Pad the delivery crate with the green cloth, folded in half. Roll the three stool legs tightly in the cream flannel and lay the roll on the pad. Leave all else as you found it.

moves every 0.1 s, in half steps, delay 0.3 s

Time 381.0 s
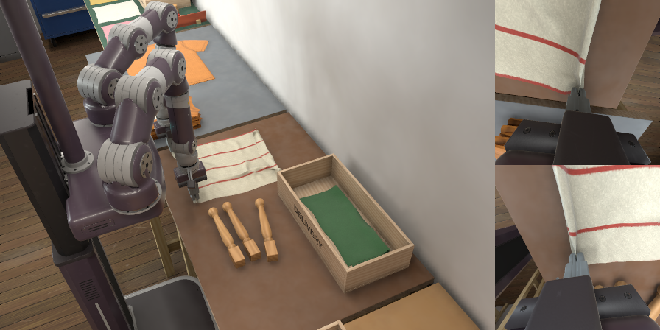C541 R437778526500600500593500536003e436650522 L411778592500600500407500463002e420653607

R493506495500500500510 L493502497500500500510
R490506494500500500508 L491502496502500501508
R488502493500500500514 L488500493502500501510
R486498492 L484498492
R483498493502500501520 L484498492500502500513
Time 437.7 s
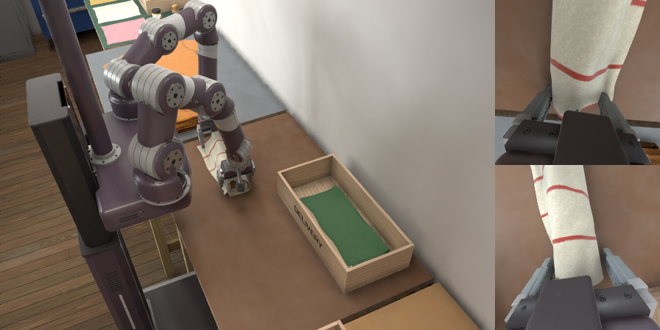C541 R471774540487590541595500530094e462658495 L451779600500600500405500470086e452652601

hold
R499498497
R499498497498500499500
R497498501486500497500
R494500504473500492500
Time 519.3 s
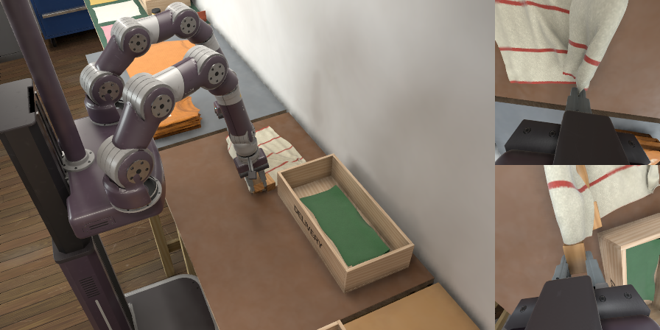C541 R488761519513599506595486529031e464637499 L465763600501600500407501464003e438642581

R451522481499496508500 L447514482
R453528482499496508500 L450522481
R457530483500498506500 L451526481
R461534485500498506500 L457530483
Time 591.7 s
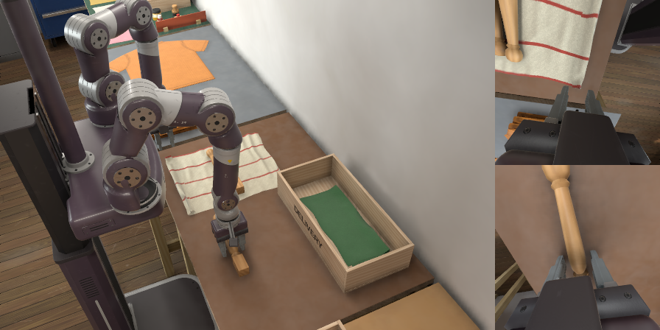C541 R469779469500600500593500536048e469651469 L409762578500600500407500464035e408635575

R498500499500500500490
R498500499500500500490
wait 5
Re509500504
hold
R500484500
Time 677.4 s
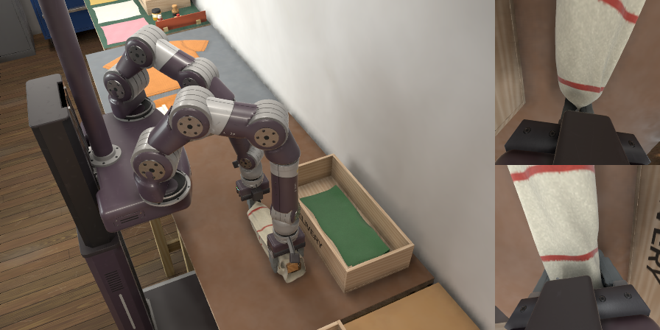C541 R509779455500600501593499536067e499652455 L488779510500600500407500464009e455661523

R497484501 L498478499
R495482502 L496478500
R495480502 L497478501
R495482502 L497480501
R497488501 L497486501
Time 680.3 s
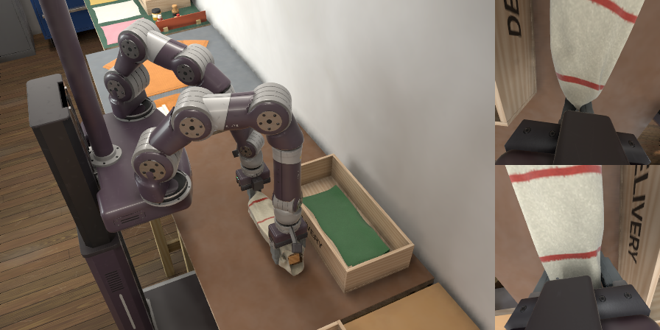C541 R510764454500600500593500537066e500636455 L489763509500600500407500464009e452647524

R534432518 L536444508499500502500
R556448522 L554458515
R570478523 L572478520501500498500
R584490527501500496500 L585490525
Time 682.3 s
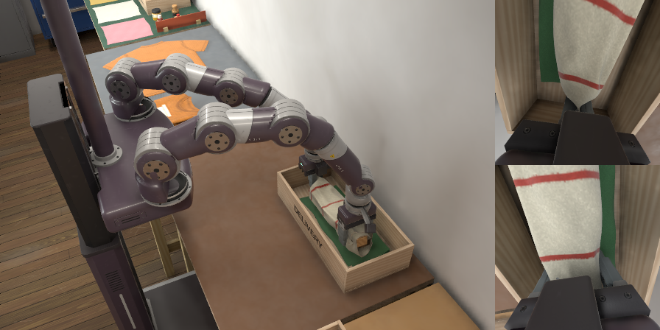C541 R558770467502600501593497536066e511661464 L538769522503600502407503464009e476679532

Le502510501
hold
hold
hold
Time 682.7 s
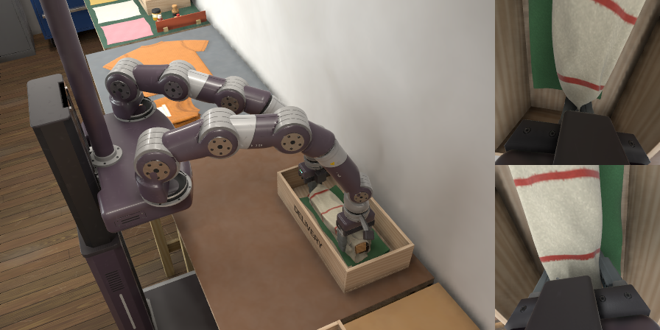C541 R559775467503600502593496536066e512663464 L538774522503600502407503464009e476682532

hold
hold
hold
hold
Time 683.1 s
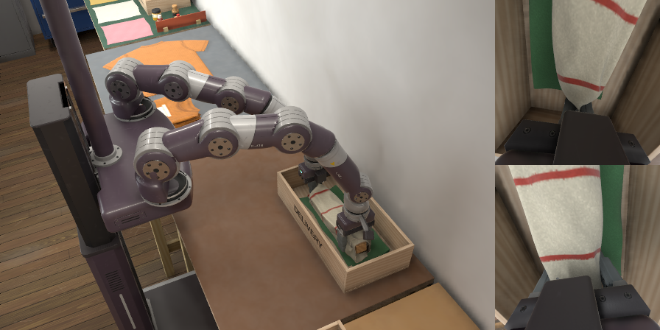C541 R558775467503600502593496536066e512663464 L538774522503600502407503464009e476682532

hold
hold
hold
hold
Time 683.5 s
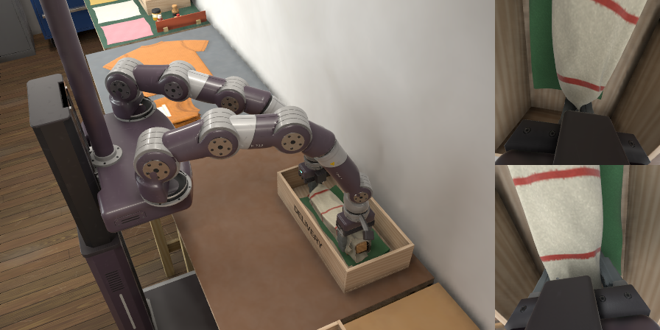C541 R558775467503600502593497536066e512663464 L538774522503600502407504464009e476682532

R499492504501500498500 L498490499501500498500
R500488504501500496500 L500484500501500496500
R505486504501500496500 L503484503500500494500
R509488506 L507486505
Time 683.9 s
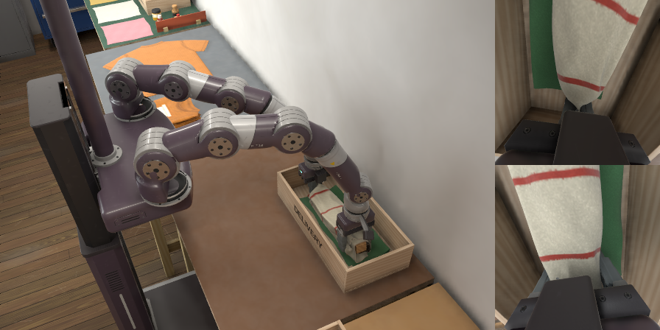C541 R559775467504600502593496537066e512663464 L538774522503600502407504464008e476681532

R510494508501502498500 L510492506501500496500
R512498507 L512500507501500496500
R509502506501500498500 L507506505
R503504503 L502508501
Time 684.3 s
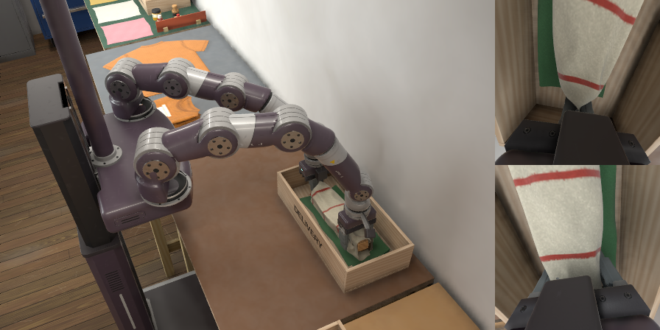C541 R561773468505600502593494536066e512662464 L540772523507600503407507464008e476680532

R499506502 L499512502
R497506501 L497512501501500498500
L496506500
R497502503 L496502500
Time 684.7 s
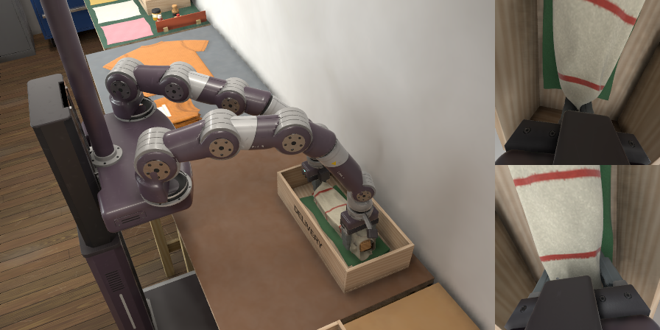C541 R562775469506600502593493537066e512665465 L541774524507600503407508464009e476685533

hold
hold
hold
R497500503501500498521 L498498499498500499532
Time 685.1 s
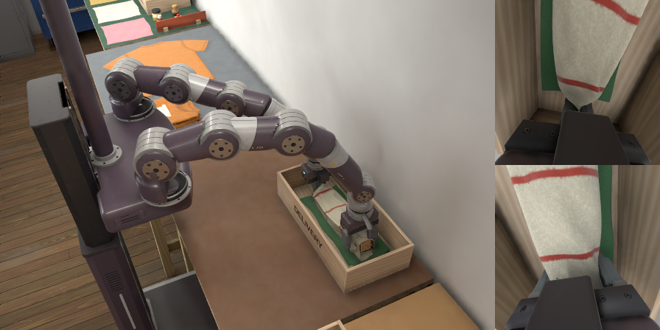C541 R562775469506600502593494537066e512666465 L541775524508600504407509464009e476686533

hold
R497498501
hold
hold
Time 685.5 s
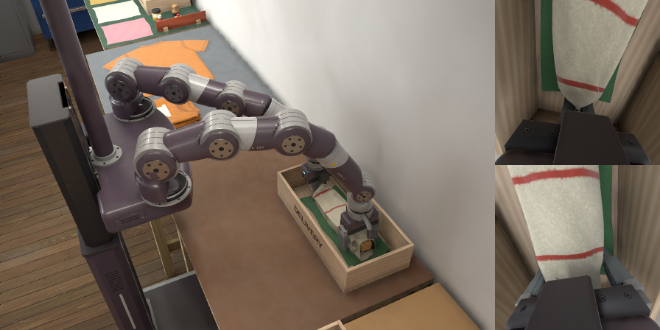C541 R562776469506600502593494537087e512666465 L541775524508600503407509464040e476686533

hold
hold
L495498502
hold
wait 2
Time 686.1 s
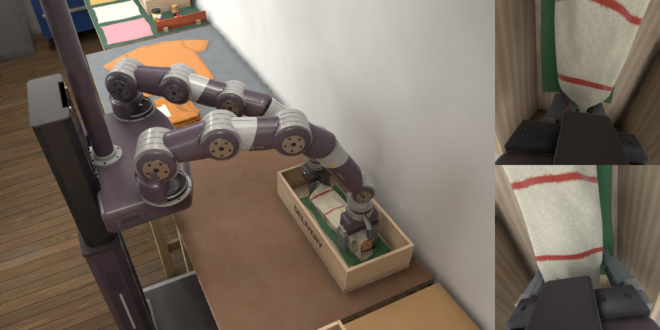C541 R562776469506600502593493537087e512665465 L541775524508600503407509464040e476685533

R497496501501500498503 L495498502500500500506
L495496502
R497496501500500500500
hold
R497498501500500500503 L497496501501500498507
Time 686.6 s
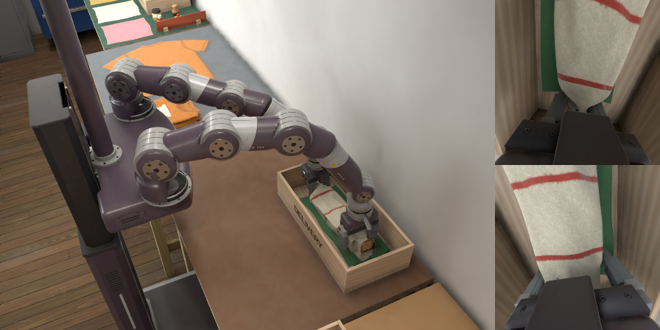C541 R562776469507600503593493537090e512665465 L541775524508600503407508464046e476685533

R497498501
R497494501 L496492500500500500500
R497482501 L496482500
R497472503 L496472500
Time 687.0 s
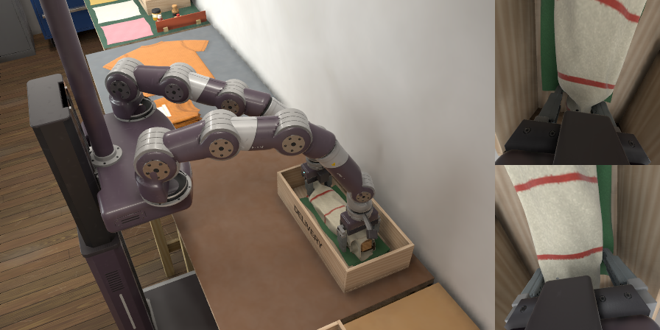C541 R562776469506600503593493537093e512665465 L541775524509600503407509464053e476684533

R497464501 L496464500
R496460500 L496458500
R496450500 L496450500
R494440500 L494440500
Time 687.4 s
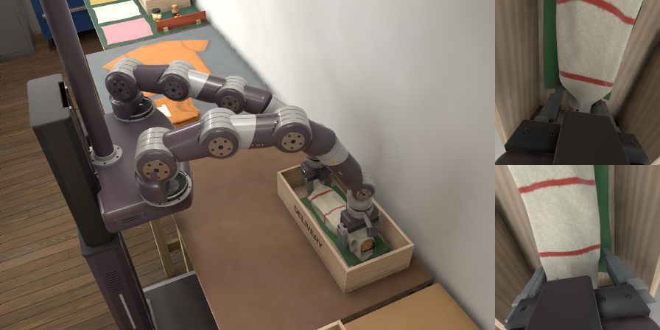C541 R562772469506600503593493537093e511661465 L541771524508600503407509464053e476679533

R490428498 L489428500
R487422495 L485420500
R482422484 L475424503
R476430473499500502500 L465430508499500502500
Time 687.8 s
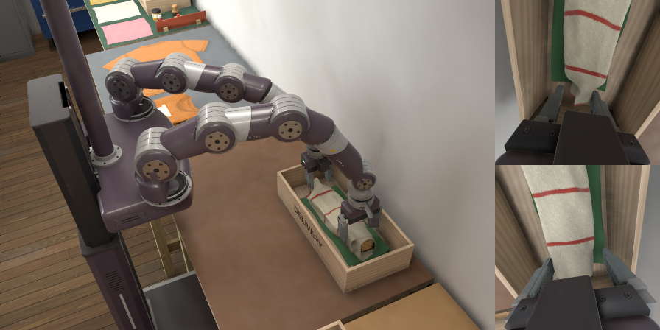C541 R562761469507600503593493537093e509650464 L541760523509600503407509464053e476666532

R471442454499500504500 L446442517500500504500
R465454437498500506500 L429452528500500506500
R459462424498500506500 L416462533497500507500
R456466416498500506500 L409466535497500507500
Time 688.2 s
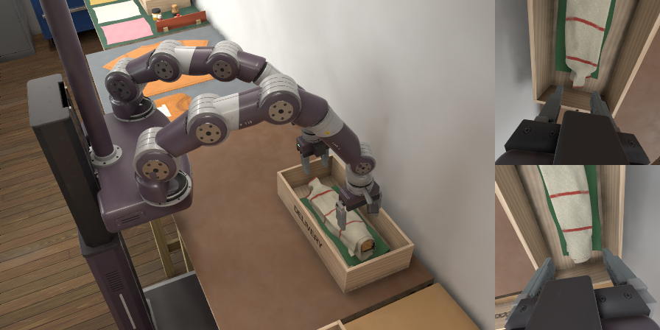C541 R558745465507600503593493537093e503637461 L535744524509600503407509464053e471648534

R455466413 L405468538500500506500
R455468411498500506500 L405468538499500508500
R455468411 L405468538499500508500
R457470418498502506500 L412470536499500508500
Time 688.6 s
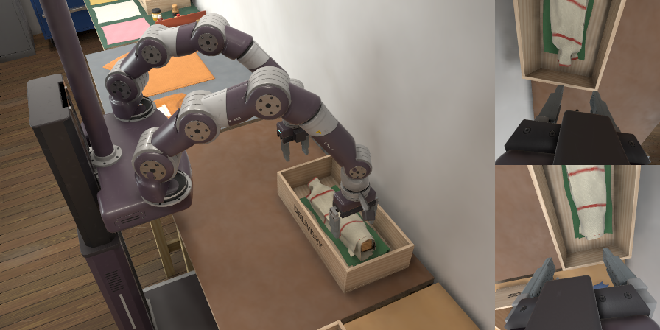C541 R550737448503600502593496537093e498629451 L517737531505600501407505464053e462631538

R472482450 L444482523
R490492483
L497500503
hold
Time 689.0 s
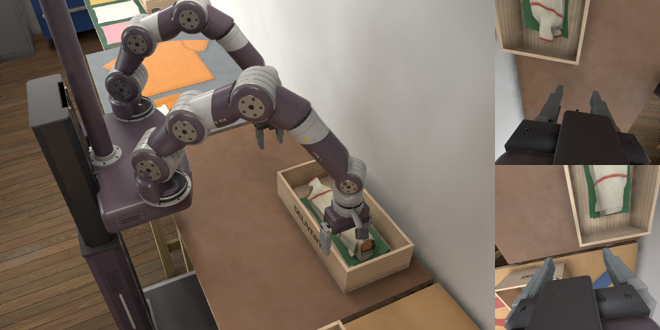C541 R542731430501600501593499536093e492624443 L499730538501600500407501464053e452620542

hold
R494498500
hold
R497498501
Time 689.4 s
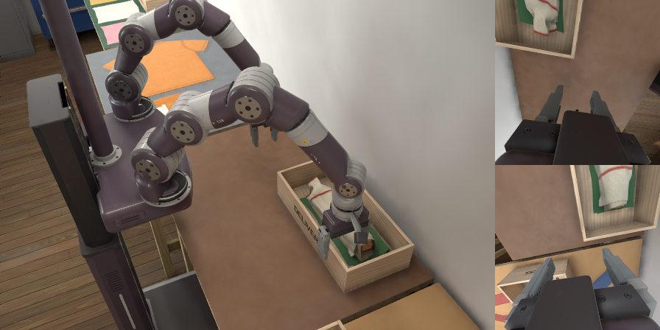C541 R542731430500600501593500536093e493624443 L498730539500600500407500464053e452620542

hold
hold
hold
hold
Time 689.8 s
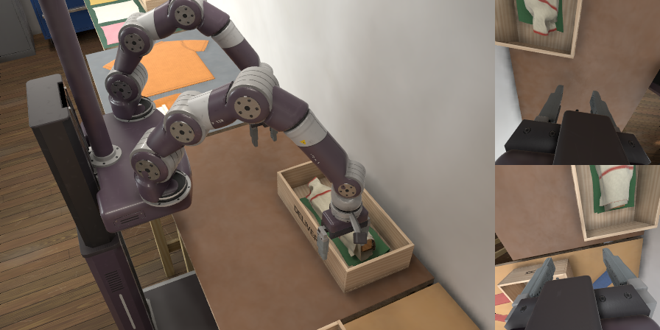C541 R541731429500600501593500536093e493625443 L498730539500600501407500464053e452620542

hold
hold
hold
hold
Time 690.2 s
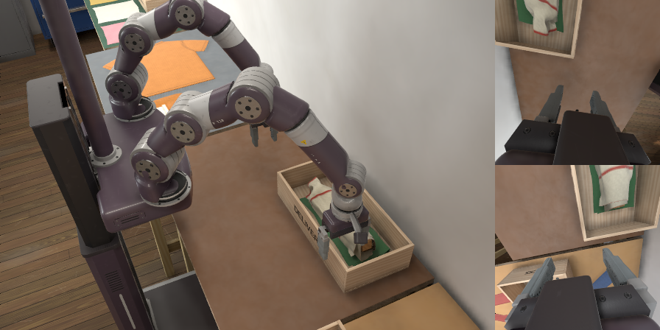C541 R541731429500600501593500536093e493624443 L498730539500600501407500464053e452620542

hold
hold
hold
hold
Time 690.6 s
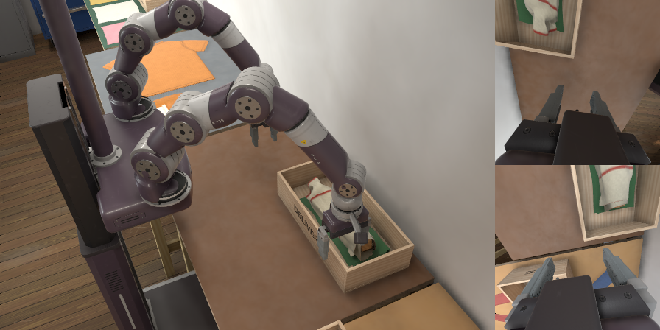C541 R541731429500600501593500536093e493624443 L498730539500600501407500464053e452620542

done
